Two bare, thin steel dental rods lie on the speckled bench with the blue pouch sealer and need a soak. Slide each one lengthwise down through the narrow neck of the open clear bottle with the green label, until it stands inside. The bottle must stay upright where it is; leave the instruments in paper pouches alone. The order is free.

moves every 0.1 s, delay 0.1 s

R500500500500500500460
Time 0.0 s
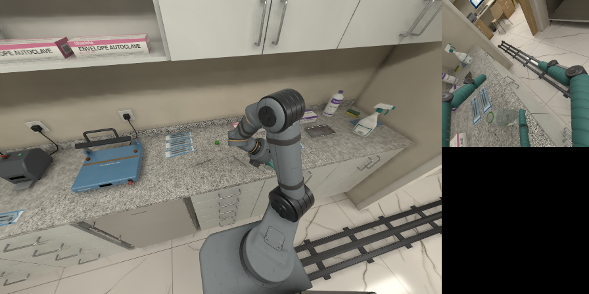C547 R576643355581558500504494400128e536552328

R495502503500501500460
R487505508501502500460
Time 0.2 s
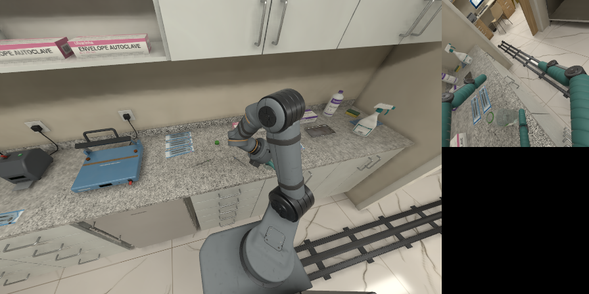C547 R576643355581558499504494400125e536552328

R479509512504507501460
R474512513508514503460
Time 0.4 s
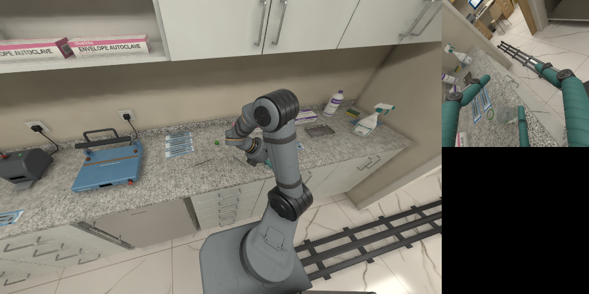C547 R573645357581559498501495400109e534553330

R473514511511520504460
R474515507513525505460
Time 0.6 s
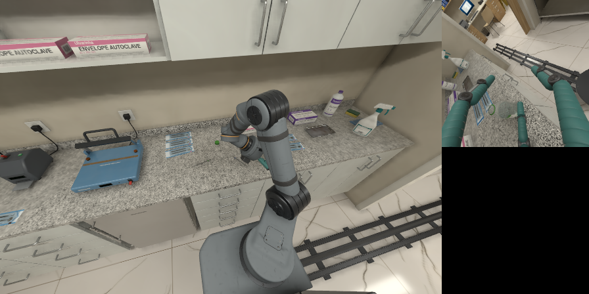C547 R567647360579561492488502401092e531556334

R474517503514527505460
R473518501514527504460
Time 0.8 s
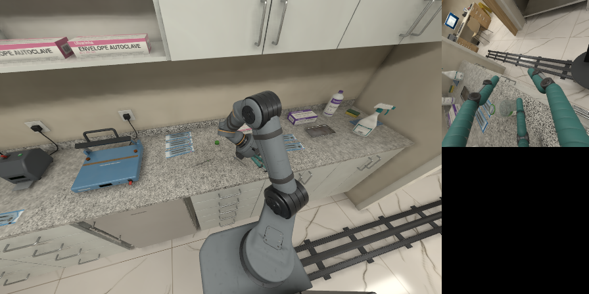C547 R561651361574565483468511406073e528559339

R471518502513528504463
R469518505512528504500
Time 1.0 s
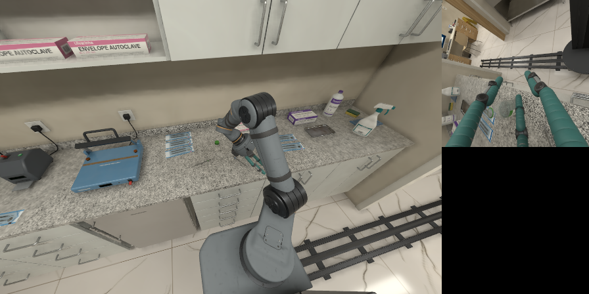C547 R555655361568569474449519416055e526562344

R468518508511528503500
R466518511511529503500
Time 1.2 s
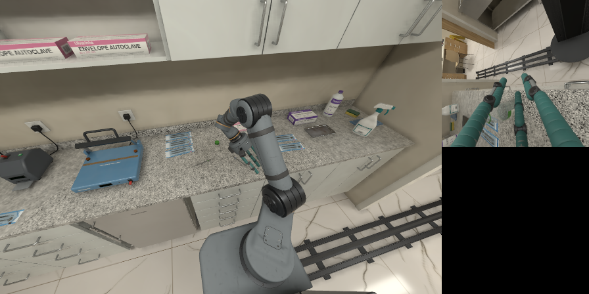C547 R548659363560573467432524431037e525565348

R464517514510529502500
R464516515509529502500
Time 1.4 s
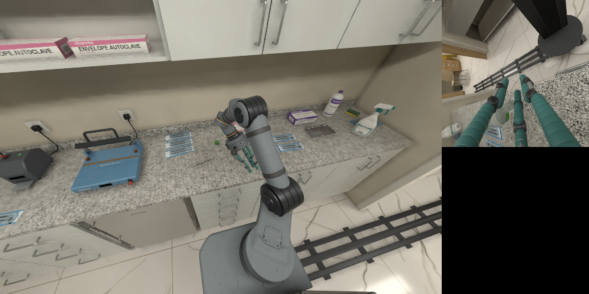C547 R540663365550577460418528450032e524569352

R463516517508530502500
R463515519508530502500
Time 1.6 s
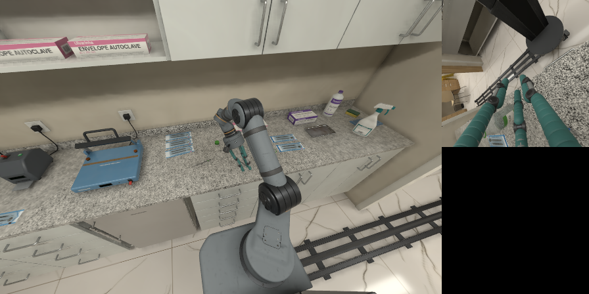C547 R532666369540579454409530471032e523573357

R463515520507530502500
R463514521506530502500
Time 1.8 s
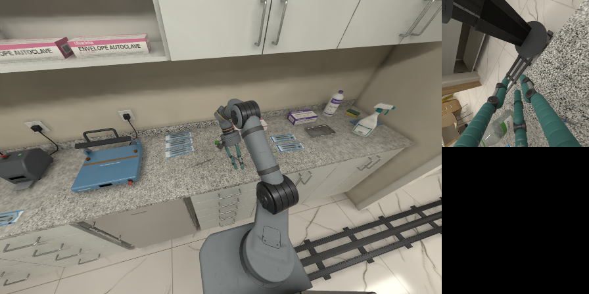C547 R524669373529582451405530494032e522578361

R464513523505530502500e503523516
R464512524504530502500e504525515
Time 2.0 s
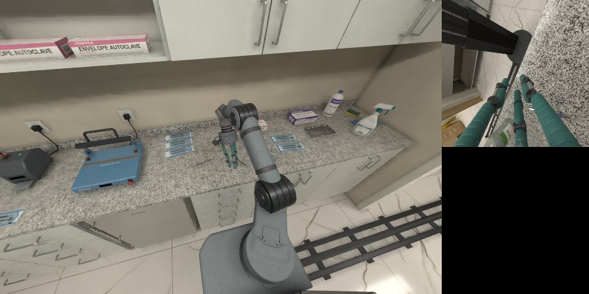C547 R515672378516584449406529517032e522582366

R466511525502531502500
R466510526501531503500
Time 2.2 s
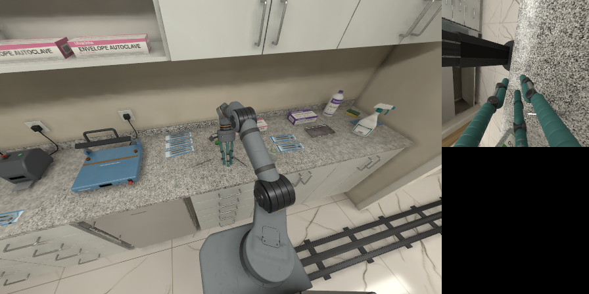C547 R507675383504585448412527539032e522588369

R468509527500531503500
R470508527499531503500
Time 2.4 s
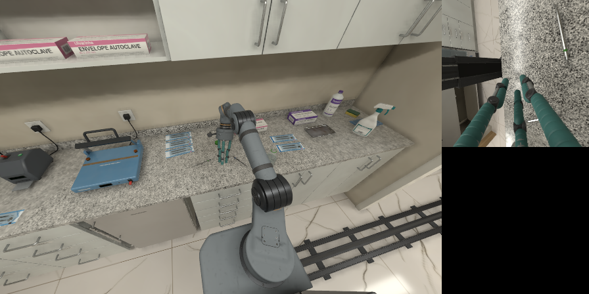C547 R502676387493585448420526554032e523594372

R474505529498531504500
R478500531497531505500
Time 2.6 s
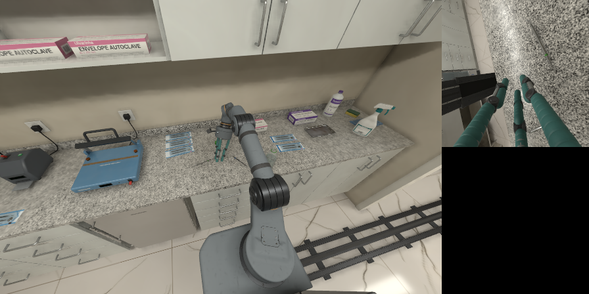C547 R494678394476584451438526574032e524599375

R483498531496531505500
R486498528494531506500
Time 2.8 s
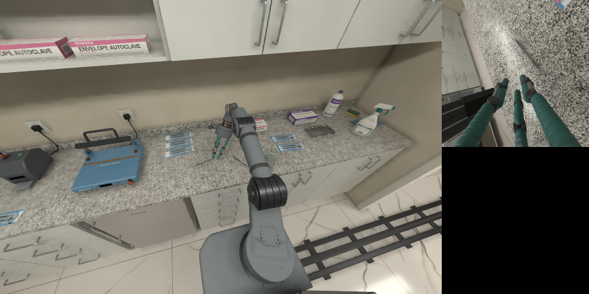C547 R489678401463581455456527585032e526604377

R488500522494528507500
R489503517494524506500
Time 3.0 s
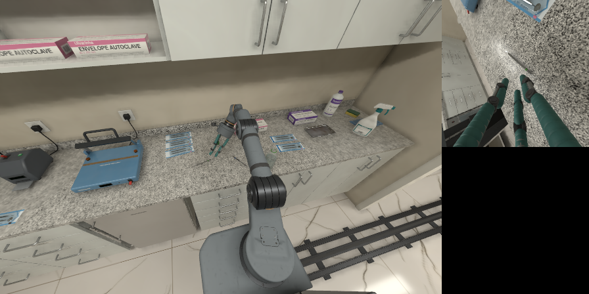C547 R486678406450577461474530592032e529608378

R490507511495517505500
R491511505497510503500
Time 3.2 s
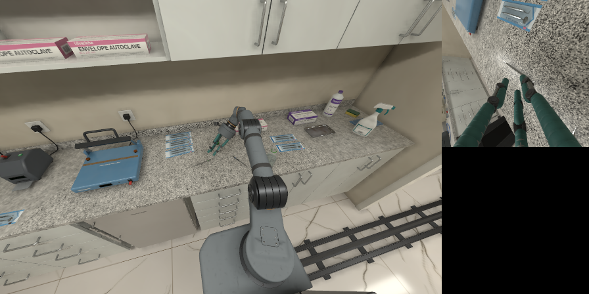C547 R484679409440573466488534593032e532608378

R493510502499506502500
R496506500
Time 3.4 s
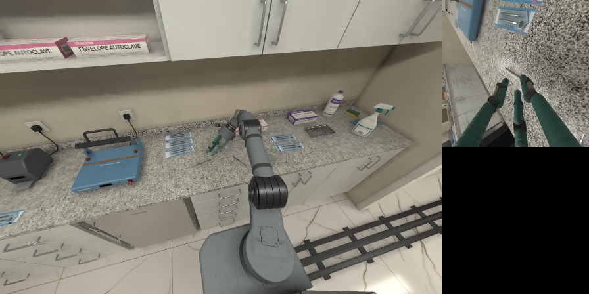C547 R482681410437571468493536593032e533609378

R500503500
hold
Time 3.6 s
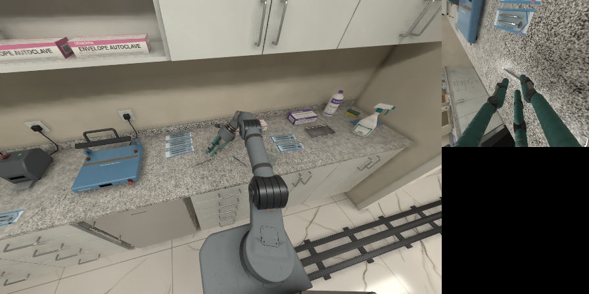C547 R481682410436570469494536593032e534609378

hold
hold
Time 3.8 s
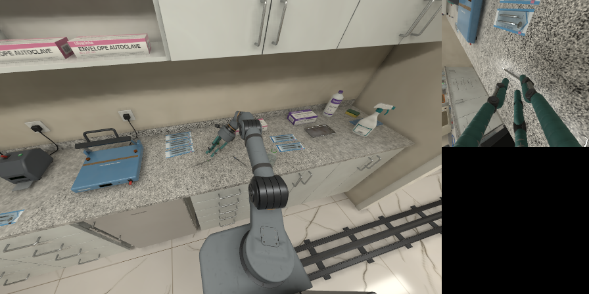C547 R481682410436570469494536593032e534609378

R500501500
R499505498
R497511495e501502498
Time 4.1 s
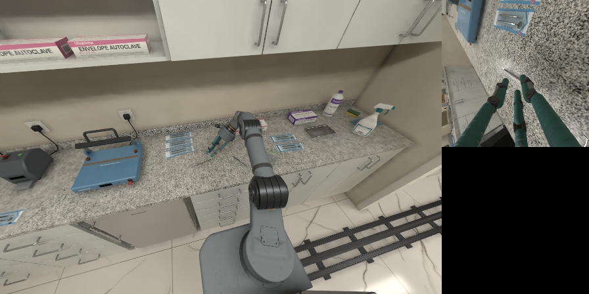C547 R481682410436571469494535593032e534609378

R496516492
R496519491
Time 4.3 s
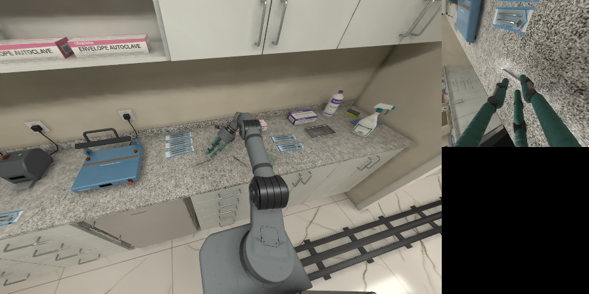C547 R481685409436571469494535593032e534609378

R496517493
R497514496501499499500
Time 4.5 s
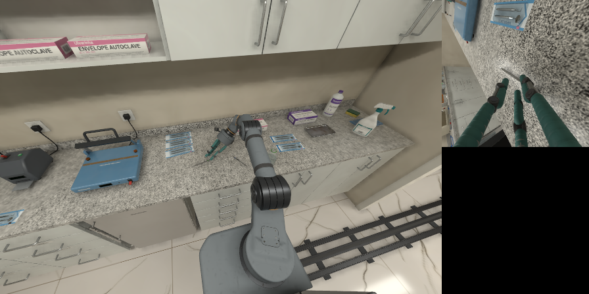C547 R480689407436570469494536593032e533610378

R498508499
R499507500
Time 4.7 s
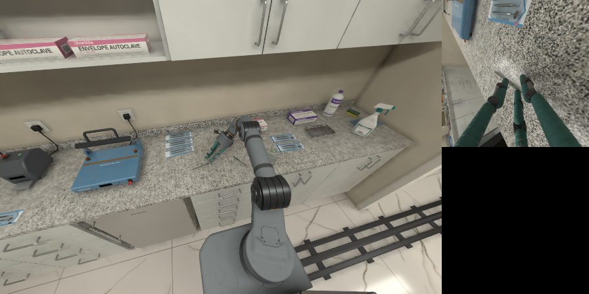C547 R479691406436571469494535593032e533611378

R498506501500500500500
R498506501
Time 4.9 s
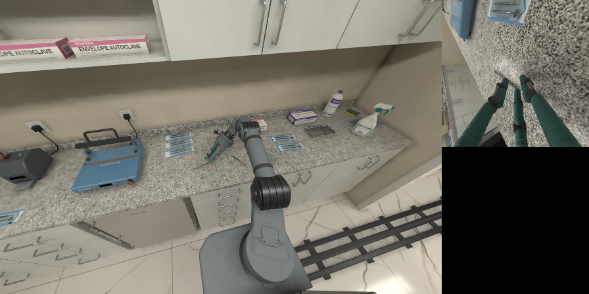C546 R479692406437571469493535593031e532611379

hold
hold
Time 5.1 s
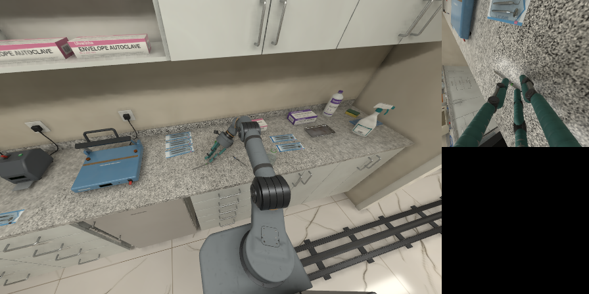C546 R479692406437571468493536593031e532612379

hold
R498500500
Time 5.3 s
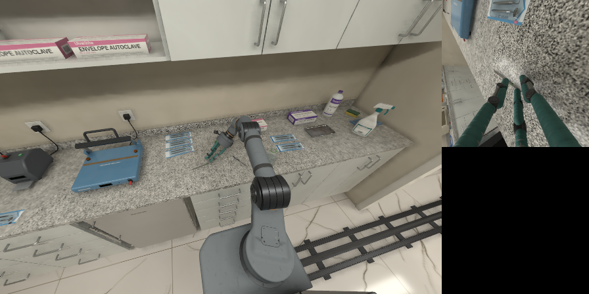C546 R479692406437571468493536593031e532612379

R499495499
R497493495
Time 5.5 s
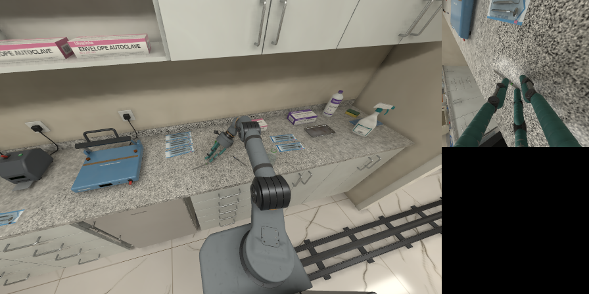C547 R479692406437571468493536593031e532611378

R497494491
R495498488500499500500
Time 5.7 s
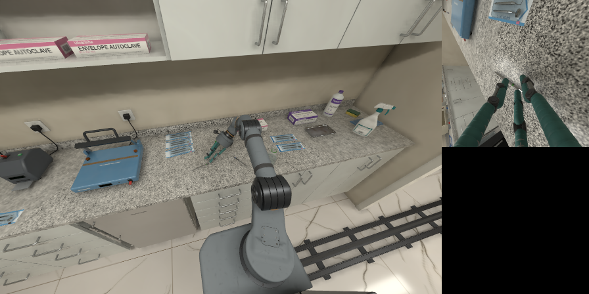C547 R479690404437571469493535593032e533608377

R494502488
R495505490500499500500
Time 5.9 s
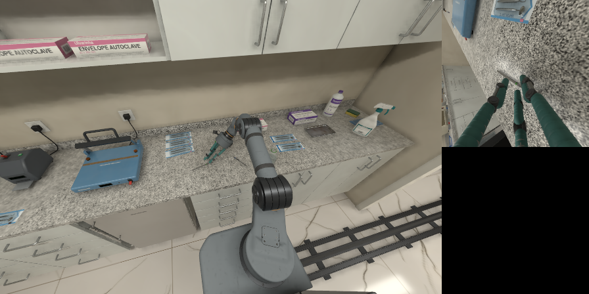C547 R478690402437571468493535593032e532605377

R498506493
R499505496
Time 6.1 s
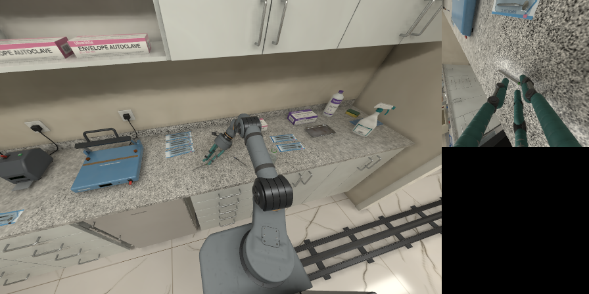C547 R477690400437571468492535593032e531604376

R499504499
hold
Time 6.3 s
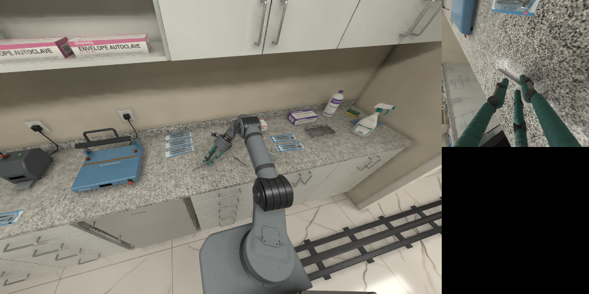C547 R476692399437571468492535593032e531604376

R500501500
hold
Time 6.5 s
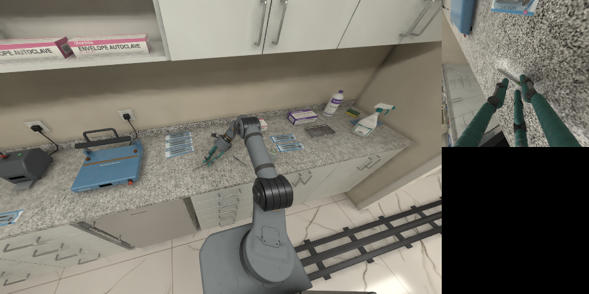C547 R476692398437571468492535593032e531604376

hold
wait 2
R500502499501498500500
